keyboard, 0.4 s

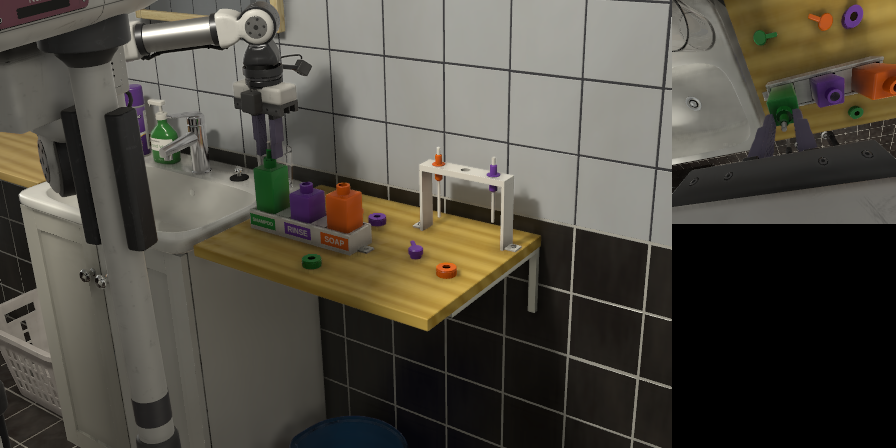R -144 499 1545, 0 100 0, 78 0 -63, 25. Base. Camera 1363, -2 39 92, 100 5 0

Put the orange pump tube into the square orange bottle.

> r11
